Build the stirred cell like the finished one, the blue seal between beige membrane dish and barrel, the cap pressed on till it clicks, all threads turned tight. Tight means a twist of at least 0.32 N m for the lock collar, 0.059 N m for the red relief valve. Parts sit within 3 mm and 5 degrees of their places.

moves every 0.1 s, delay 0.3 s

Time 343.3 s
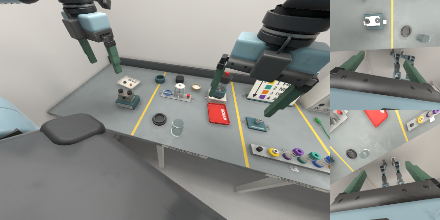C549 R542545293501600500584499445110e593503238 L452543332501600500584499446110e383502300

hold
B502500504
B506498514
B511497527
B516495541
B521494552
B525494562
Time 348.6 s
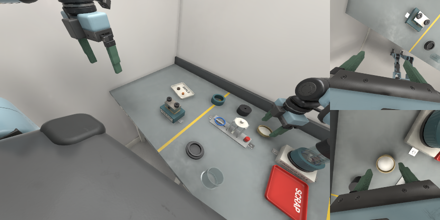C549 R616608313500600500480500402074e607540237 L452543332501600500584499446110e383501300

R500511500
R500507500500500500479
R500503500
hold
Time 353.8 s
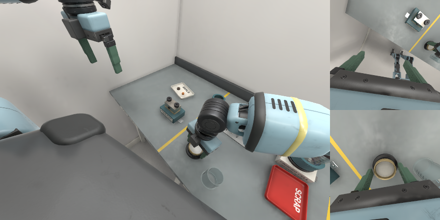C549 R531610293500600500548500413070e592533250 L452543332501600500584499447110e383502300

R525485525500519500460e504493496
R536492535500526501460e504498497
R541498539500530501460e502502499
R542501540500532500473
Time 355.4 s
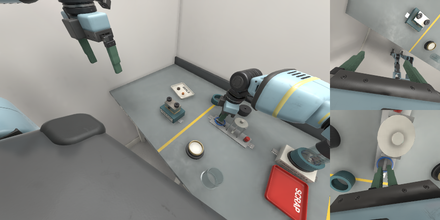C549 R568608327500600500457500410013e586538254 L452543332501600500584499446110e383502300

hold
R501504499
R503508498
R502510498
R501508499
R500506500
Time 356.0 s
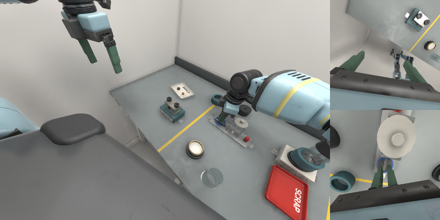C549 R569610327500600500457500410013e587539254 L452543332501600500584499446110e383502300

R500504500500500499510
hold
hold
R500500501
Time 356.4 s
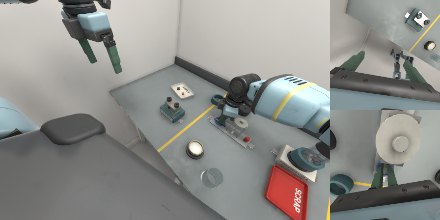C549 R569613327501600500457500410013e587540254 L452543332501600500584499447110e383502300

R500499501
R499494500
R498487498500497500500
R492481491500492500500
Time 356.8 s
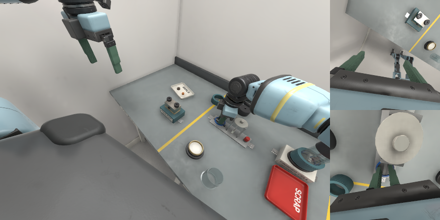C549 R569613327501600500457500410020e587540254 L452543332501600500584499447110e383502300

R483479483499486500500
R472483473500479500500e512481491
R463489466500473501500
R460493462499470501500
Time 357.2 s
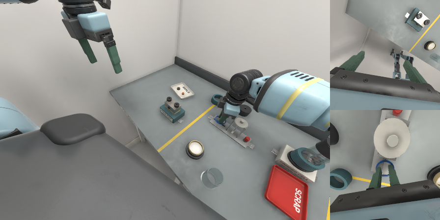C549 R565605323501600500468500405020e590536252 L452543332501600500584499446110e383502300

R459497461499469500500
R459500462500469500500e500493499
R462501464500472500500e497493501
R468504469499478500500e497499502
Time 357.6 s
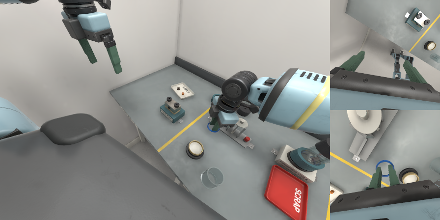C549 R548602308501600500511500401020e594531248 L452543333501600500584499446110e383502300

R474507475499483501500e495502504
R483508484499490501500
R492506493500495500500
R497505498
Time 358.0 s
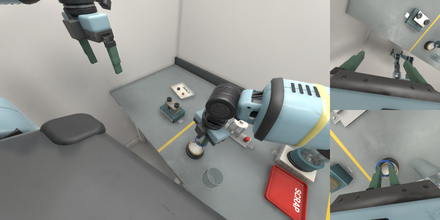C549 R533604295501600500545500411020e592529249 L452543333501600500584499446110e383502300

hold
hold
R500500500
hold
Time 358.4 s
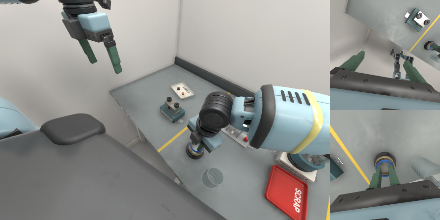C549 R531605293501600500549500413020e592530250 L452543333501600500584499447110e383502300

hold
R500503500
R500507500
R500509500
R500508500
R501508500
R501507500
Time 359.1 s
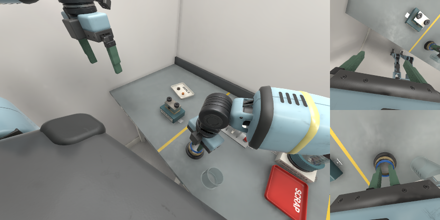C549 R531607293500600500549500413020e591531250 L452543333501600500584499447110e383502300

R500504500
R500503500
hold
hold
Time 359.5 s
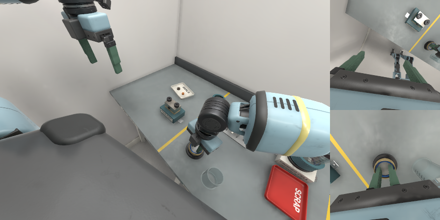C549 R531610293501600500549500413020e591533251 L452543333501600500584499446110e383502300

R500502500
R500500500500500500490
R500500500500500500490
hold
R500500500500500500503
R500499500
R500494500
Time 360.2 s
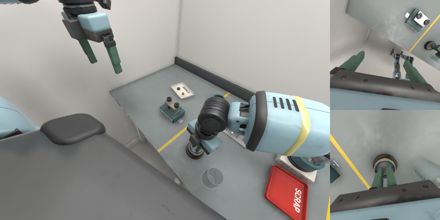C549 R531610293501600500549500413009e591533250 L452543332501600500584499446110e383502300

R500487499
R501477496500498500500
R502469491500495500540
R505468479500492500540e513478486
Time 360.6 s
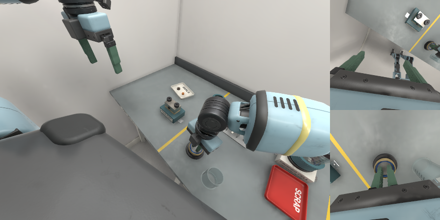C549 R531608293501600500549500413012e592531250 L452543332501600500584499447110e383502300

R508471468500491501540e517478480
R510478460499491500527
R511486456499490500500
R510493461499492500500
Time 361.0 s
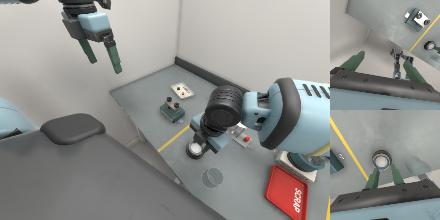C549 R533596286500600501556500417048e597523244 L452543333501600500584499446110e383502300

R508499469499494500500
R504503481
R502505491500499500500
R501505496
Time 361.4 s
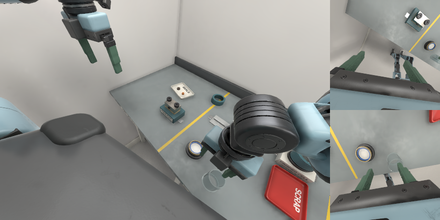C549 R537590269500600500566500425068e605520235 L452543332501600500584499446110e383502300

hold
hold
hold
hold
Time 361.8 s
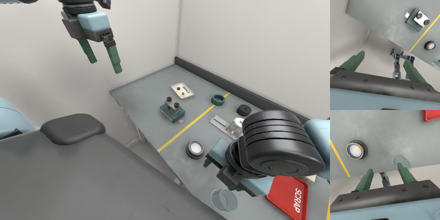C549 R537592265500600500568500427068e606521234 L452543332501600500584499447110e383502300

B496498500
B488492500
B479485500
B475481500
B479484500
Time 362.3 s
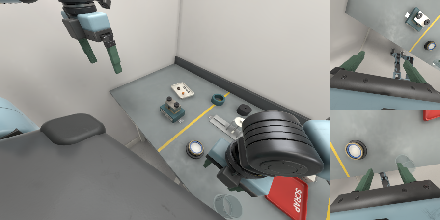C549 R537592264500600499568500427068e606521232 L452543332501600499584499447110e383501299

B490493500
hold
hold
hold
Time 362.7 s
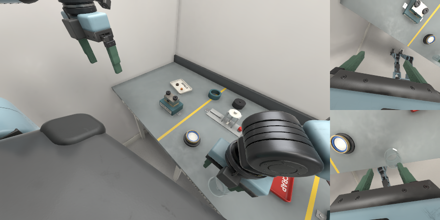C548 R537592265500600501568500427068e606521235 L452542333501600501584500446110e382502302

hold
hold
hold
hold
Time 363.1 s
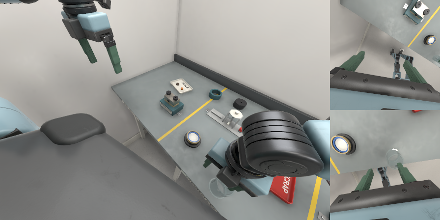C549 R537592265500600500568500427068e606521234 L452543333501600500584499447110e383502300

R503499497
R506498492
R510498489
R512499487
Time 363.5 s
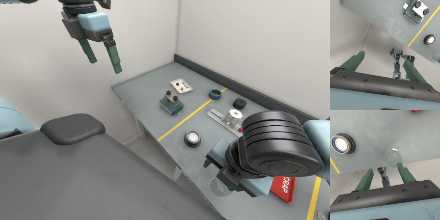C549 R538591264500600500568500427068e607521233 L452543332501600500584499446110e383501300

R509501490
R505502495
R502502498
R501501499
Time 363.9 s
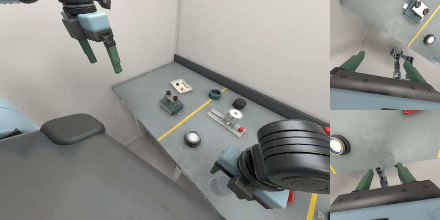C549 R542591260500600500568500427068e611521228 L452543332501600500584499446110e383502300

hold
hold
hold
R502507502
R503513503
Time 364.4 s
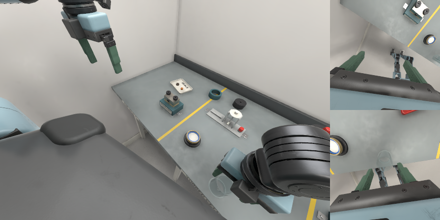C549 R543592259500600500568500427068e611521227 L452543332501600500584499447110e383502300

R502516502
R501516500
R500516499
R500514500
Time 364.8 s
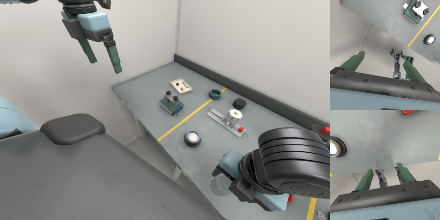C549 R544596260500600500568500427068e612524228 L452543332501600500584499446110e383502300

R500510500
R500506500500500500478
R500503500
Re500497500
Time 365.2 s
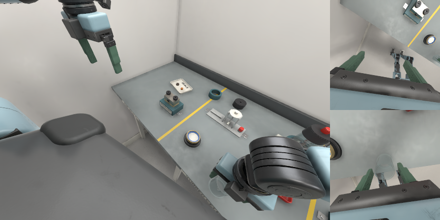C549 R544602259500600500568500427068e612528229 L452543332501600500584499446110e383502300

hold
R500499500
R500494500500499500500
R499487501500496500493
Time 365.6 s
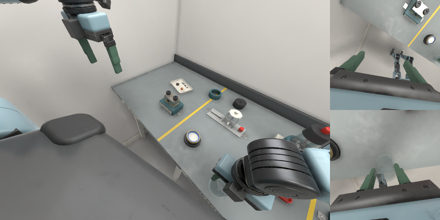C549 R544603259500600500568500427051e612528229 L452543332501600500584499447110e383501300

R497479508500487500504
R495473516500478500500
R492476526500470500500
R490483534501465500500e485493517
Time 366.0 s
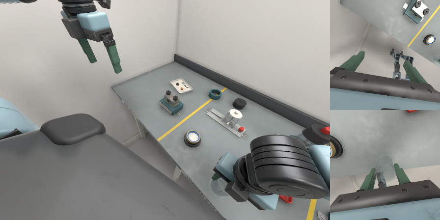C549 R543598261500600500574500433050e611525229 L452543332501600500584499447110e383501300

R489489537501463500500
R488493538500463500500
R488497538500463500500
R488498538501463500500e480506521
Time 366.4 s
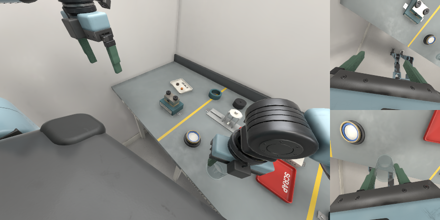C549 R539589274500600500597500477050e605522236 L452543332501600500584499447110e383501300

R488500539501462500500e478505521
R488501539501463500500e475506521
R489504536501469500500
R490505531501476500500
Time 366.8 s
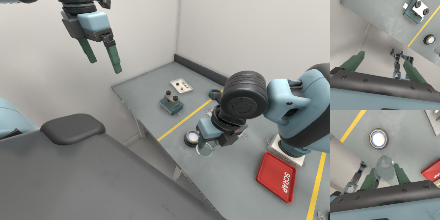C549 R534588291500600499594500533050e596525246 L452543332501600500584500446110e383501300

R494508519501485500500
R498507509501492500500
R500504503
R500501501500499500500
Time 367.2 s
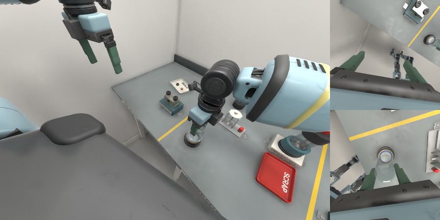C549 R530591304500600500576500565050e587529253 L452543333501600500584499447110e383502300

hold
hold
R500500500
hold
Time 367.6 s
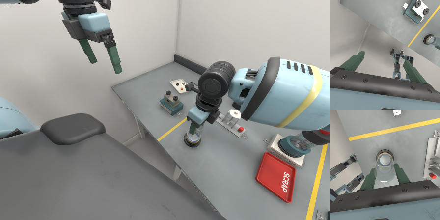C549 R530592305500600500574500567050e587530253 L452543333501600500584499446110e383502300

hold
R500505500
R500509500
R501509500
R500507500
R500506500
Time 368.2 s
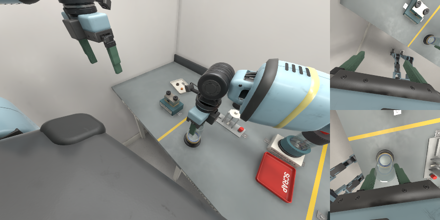C549 R530594305500600500574500567050e587531253 L452543333501600500584499446110e383502300

R500504500
hold
hold
R500502500
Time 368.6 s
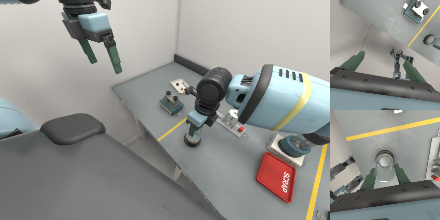C549 R530596305501600500574500567050e587533254 L452543333501600500584499446110e383502300

R500501500500500500514
hold
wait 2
R500499500
R500494500
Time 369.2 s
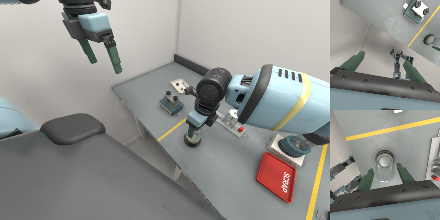C549 R530596305501600500574500567064e587533253 L452543333501600500584499446110e383502300

R500487500
R499479500
R500475500e498484499
R500479500
R500486499
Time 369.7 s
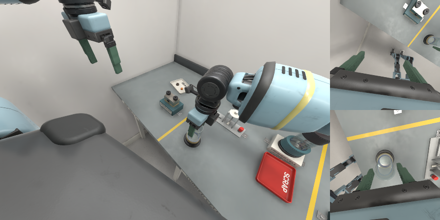C549 R530593305500600500574500567064e587530253 L452543333501600500584499446110e383502300

R500493500
hold
hold
hold
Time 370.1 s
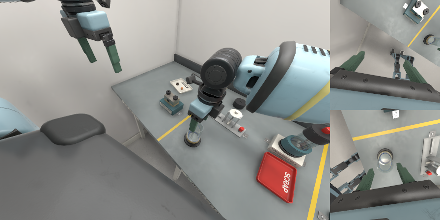C549 R530584305501600500574500567064e586525252 L452542332501600500584499446110e383501300

hold
B503501505
B510505518
B519510535
B527515550
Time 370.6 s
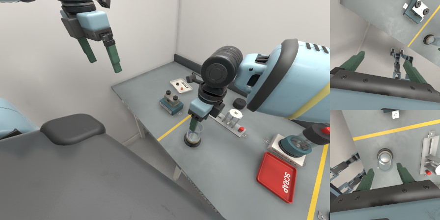C549 R530584305500600500574500567064e586525253 L451542332501600500584499447110e383501300

B532518560
B534518562
B532517558
B526514548
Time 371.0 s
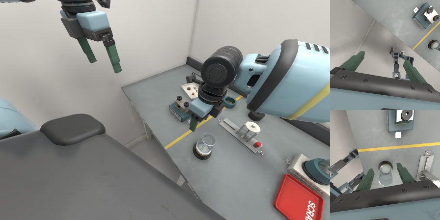C549 R530584305500600500574500567064e586525252 L451542332501600500585499447110e382501300

B517509533
B507504515
hold
hold
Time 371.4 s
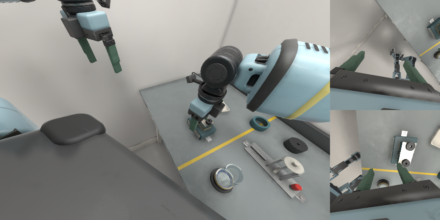C549 R530584305501600499574500567064e586525251 L452543332501600500584499446110e383501299

hold
hold
hold
hold
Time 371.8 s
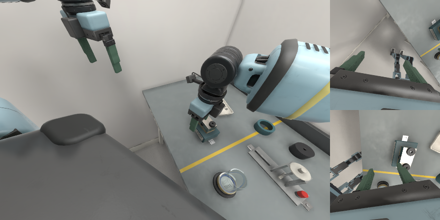C549 R530584305501600500574500567064e586525253 L452542332501600500584499446110e383501300

hold
R507501501500500500522
R517503503500499500500
R531506505500498500500
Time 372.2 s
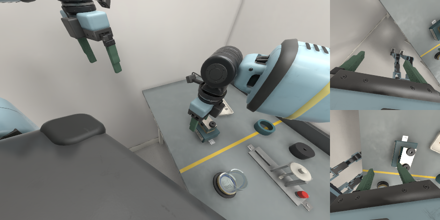C549 R530584305500600500574500567064e586525252 L451542332501600500584499446110e383501300

R544508507500497500500
R553510509500496500500
R556511510500496500500e522508484
R557511510500495500500e520505483
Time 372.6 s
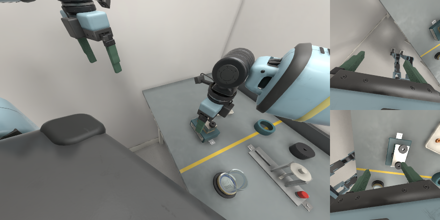C549 R543586307501600500572500569086e593528248 L452542332501600500584499446110e383501300

R558510510501495500500
R558510510501495500500
R558511510500495500500
R558510510500495499500
